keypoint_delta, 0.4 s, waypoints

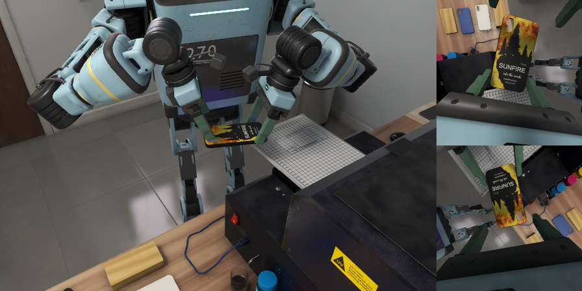R -28 438 642, 37 93 6, 14 1 -99, 95. L 88 470 657, -36 93 -7, -16 1 99, 74. Camera 814, 0 62 78, 100 0 0

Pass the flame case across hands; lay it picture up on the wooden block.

R513531499501499501503499501 L500500500501500493499500508
